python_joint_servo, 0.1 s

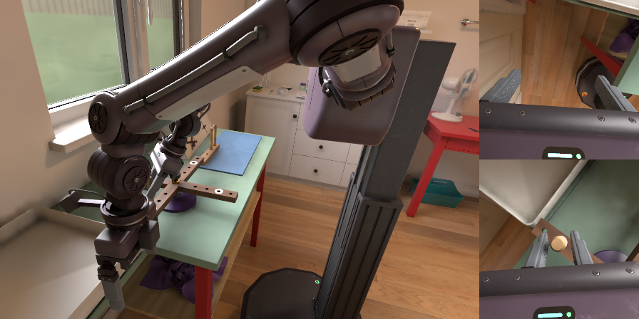R joints 90 -9 -110 72 -50 -16 135, 530 191 137, 41 29 -87, 58 -82 0, 32. L joints -38 118 9 100 -55 16 117, 424 464 155, 0 0 -100, 0 -100 0, 110. Torso joints 769. Base. Camera 212 782 568, 11 -89 -45, -98 -16 7
right.servo_j([1.565, -0.153, -1.920, 1.263, -0.870, -0.287, 2.356])
right.gripper.move(0.032)
left.servo_j([-0.656, 2.055, 0.154, 1.745, -0.957, 0.279, 2.035])
left.gripper.move(0.110)
torso.move(0.769)
base.move(0.000, 0.000, 0.000)

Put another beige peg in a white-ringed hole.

right.servo_j([1.636, -0.084, -1.874, 1.416, -0.942, -0.299, 2.432])
left.servo_j([-0.658, 2.054, 0.154, 1.746, -0.956, 0.278, 2.035])
torso.move(0.770)
